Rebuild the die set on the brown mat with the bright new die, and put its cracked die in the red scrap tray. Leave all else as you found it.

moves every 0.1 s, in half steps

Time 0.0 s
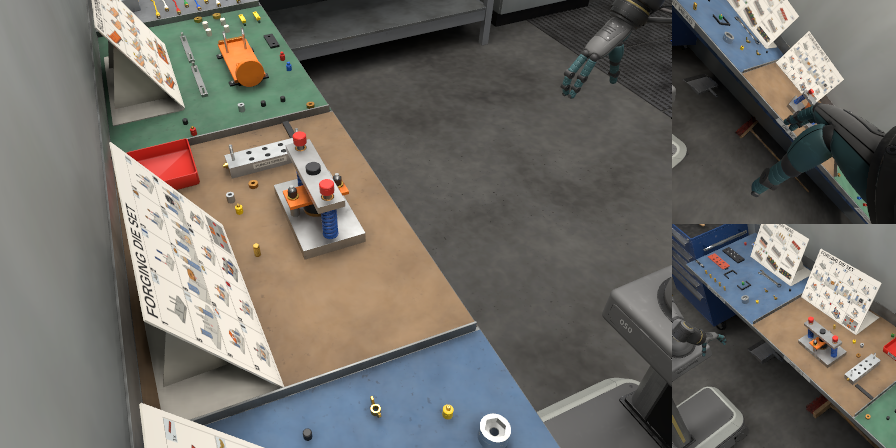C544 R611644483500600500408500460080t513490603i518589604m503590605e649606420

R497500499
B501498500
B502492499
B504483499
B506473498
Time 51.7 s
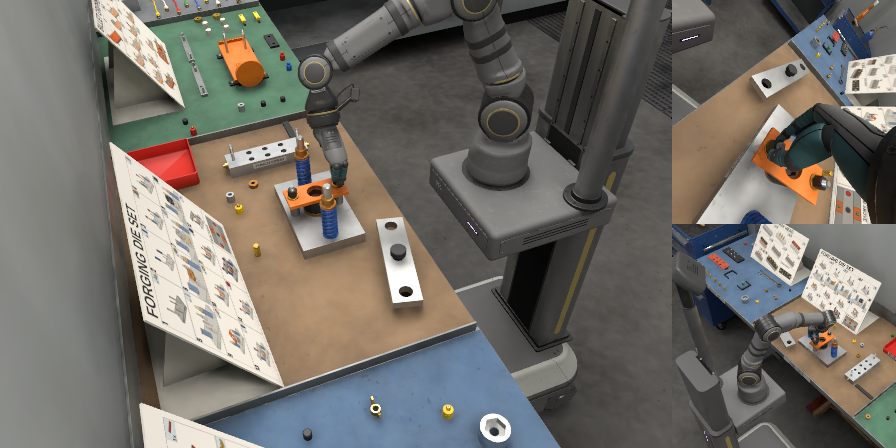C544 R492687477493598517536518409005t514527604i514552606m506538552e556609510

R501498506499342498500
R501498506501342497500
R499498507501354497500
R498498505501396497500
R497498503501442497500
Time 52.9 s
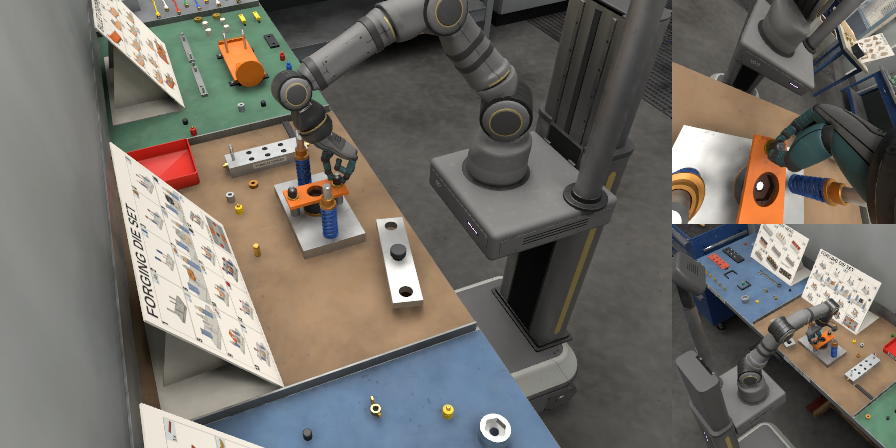C544 R492687478482598502597518484005t514527604i514552606m506538552e542616510

hold
R498500501500500500500
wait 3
R496498502502504499500t501507498i501490497
Rt500502499i500498499
Rt500499500i500501500
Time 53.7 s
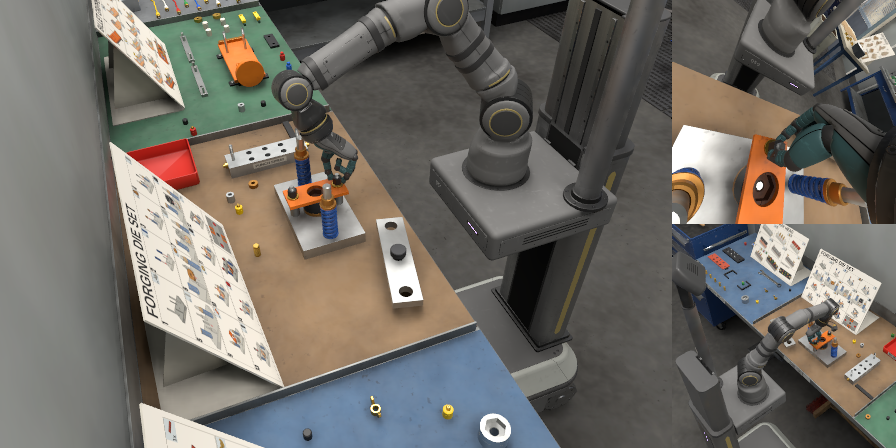C544 R492687478482598502597518484006t514526604i514553606m506538552e542616510

R496498502501510497500t500498500i500501500
R498500501501546497500t500497500i500501500
R497500499502590499500t500497500i500501499
R499500498500626500500t500494500i500506499m500499502
R497498499500642500500t500496500m500499506
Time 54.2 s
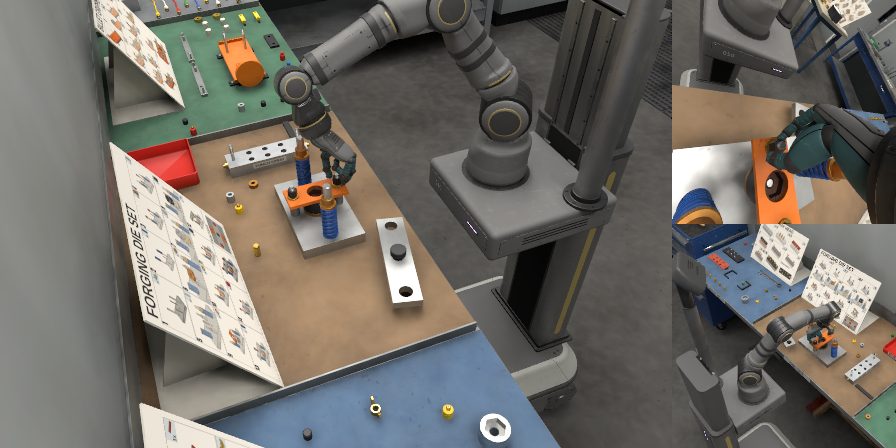C544 R492687478485598510584518448012t514522604i513557605m506538553e545615511

R497498499499646498500m500498506
R496498500499648498500t499499500i499501500m500499506
R496500500500648500500i499499500m500500504
R496500500500648500500m500500503
R496498502498646501500
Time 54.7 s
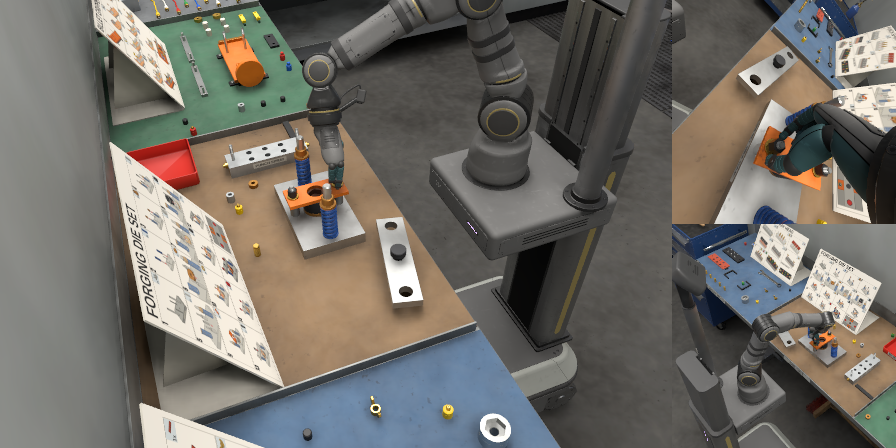C544 R492687478501598518498518402016t513520604i513560605m506536561e560607509

R496498502498646501500
R497498503501646502500
R496500502500646500500
R496500502501640502500
R496498502499634503500
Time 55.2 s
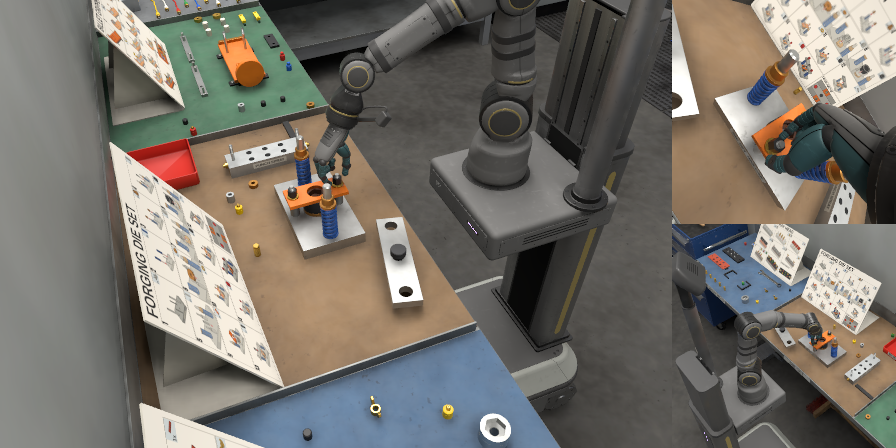C544 R492687478516598509415519451016t513519604i513560605m506536562e575604504

R498498501499630503500
R498498501501628502500
R499498503501632502500
R497498503501638502500
R497498503501644502500
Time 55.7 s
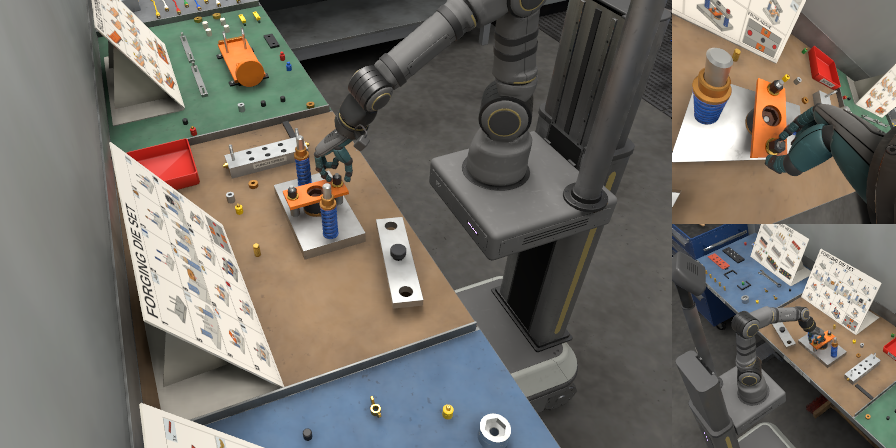C544 R492687478517598493409519537016t513519604i513560605m506536562e574604502

R497498503501648502500
R498498505503648501500e398524514
R500500504503648501500
R502500504503648501500
R503500501502648499500
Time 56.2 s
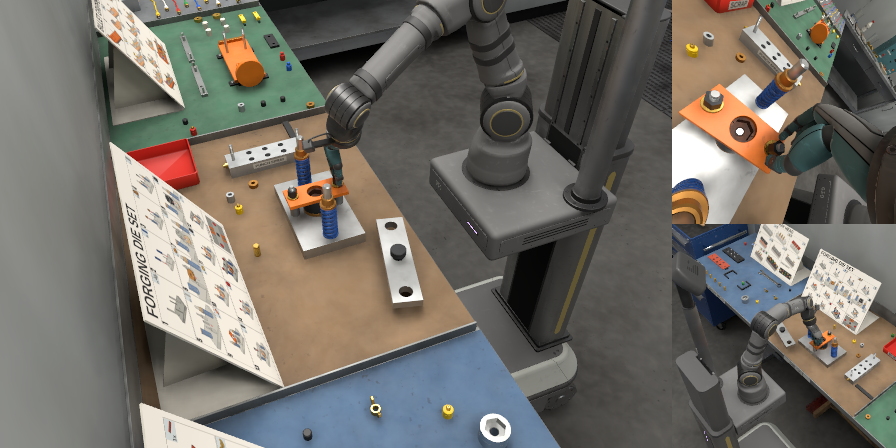C544 R492687478502598482485518597016t513519604i513560605m506536562e556609505

R504500500502648499500
R504502498502648499500
R502502499502626499500t500504500i500496500
R500500500502584499500
Rt500504500i500495500
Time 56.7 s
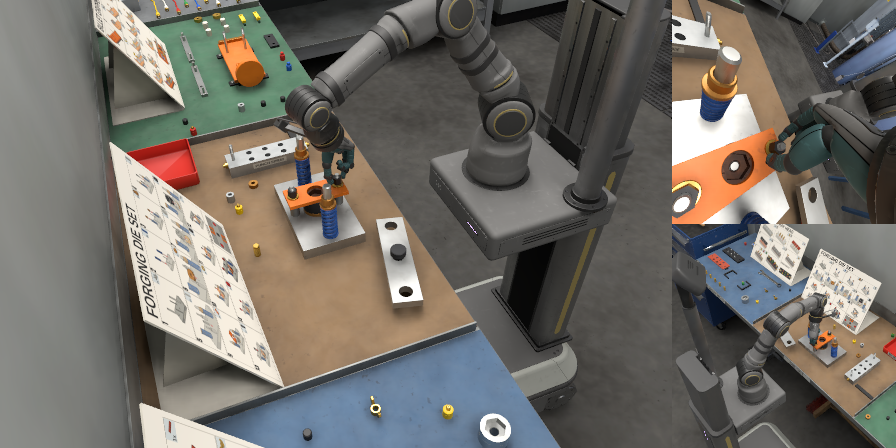C544 R492687478488599488570517570012t513522604i513557605m506536562e545615503

R500500500500512500500t500503500i500495500
R500500500t500503500i500495500
Rt500503500i501495500
R498498501498476501500t500503500i500501500
R496500502498430501500t500502500i501496499
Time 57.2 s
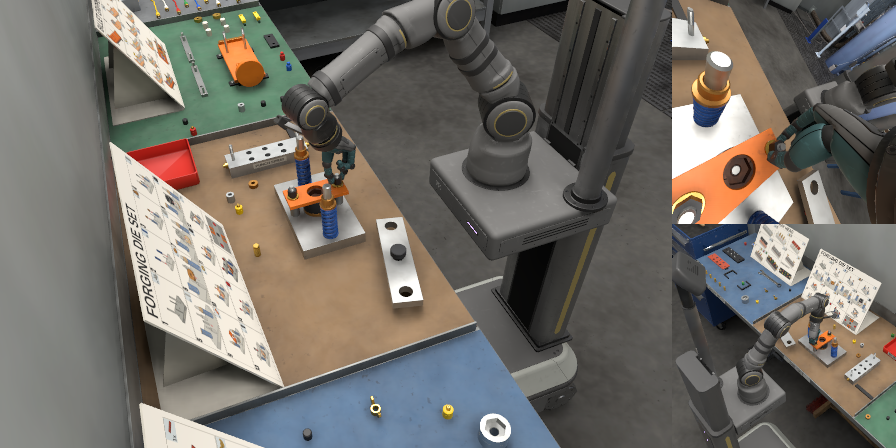C544 R492687478487599489572517567007t513525604i513553606m506536562e544615503

R496500502500384500500t500506498i501491497m500500499
R496500502500354500500t501511496i502485495m500500497
R496498502500344500500t501511496
R496498500500342500500m500500497
R497498499500340500500t500511497m500500497
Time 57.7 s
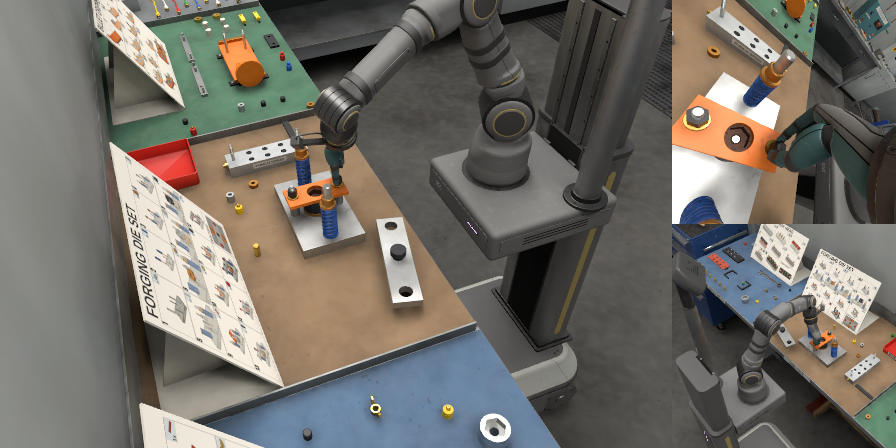C544 R492687478502598482489518598005t514526604i513551605m506536559e556609503

R497498499500340500500
R497498499500342500500m500500497
R499498498501348502500
R499498498501354502500
R500498500499360503500m500500498
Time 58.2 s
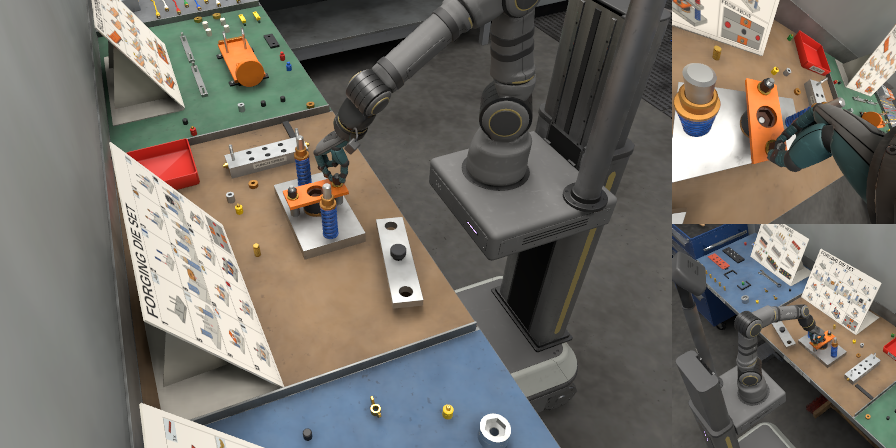C544 R492687477517598494408518535005t514527604i513552605m506536555e574604503

R500498500498368501500
R500498500498372501500
R500498500498374501500m500501499
R500498500497370499500
R500498500497360499500
